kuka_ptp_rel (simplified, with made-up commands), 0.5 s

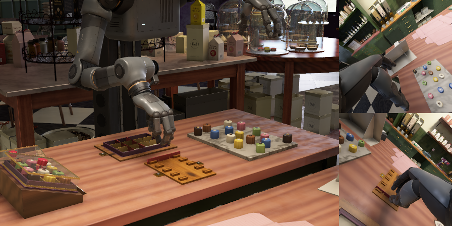R joints 2 24 8 101 22 -63 5, 570 -425 64, 10 0 -99, 99 -10 10, 14, tips 17 31 124, 25 62 125, 6 62 124, -13 40 66. L joints 90 40 -65 84 -117 82 -117, 605 -33 329, 0 0 -100, -100 0 0, 96, tips 17 13 122, 29 -106 123, 6 -107 125, -18 -107 121. Torso joints 752. Camera 1509 -1359 506, -67 69 -27, 72 70 -1

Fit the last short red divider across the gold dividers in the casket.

R: PTP_REL {A1 1.13, A2 -1.98, A3 -1.18, A4 -3.54, A5 -5.65, A6 2.32, A7 4.00}
R: GRIP(13.9)
L: PTP_REL {A1 -0.03, A2 0.06, A3 0.01, A4 0.05, A5 0.01, A6 -0.02, A7 -0.01}
